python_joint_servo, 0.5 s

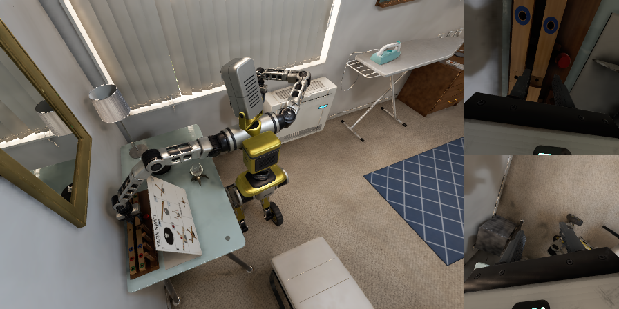R joints 115 54 -114 97 -76 84 -88, 459 -283 951, 0 0 -100, -79 -62 0, 64. L joints 17 112 -104 62 -6 49 84, 10 734 813, 0 0 -100, -7 -100 0, 42. Torso joints 357. Base. Camera -714 399 1947, 61 -22 -76, -42 -90 -7
right.servo_j([2.005, 0.941, -1.996, 1.700, -1.330, 1.472, -1.542])
right.gripper.move(0.064)
left.servo_j([0.303, 1.952, -1.815, 1.090, -0.103, 0.849, 1.474])
left.gripper.move(0.042)
torso.move(0.357)
base.move(0.000, 0.000, 0.000)

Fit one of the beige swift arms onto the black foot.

left.servo_j([0.336, 1.858, -1.880, 1.039, -0.059, 0.799, 1.443])
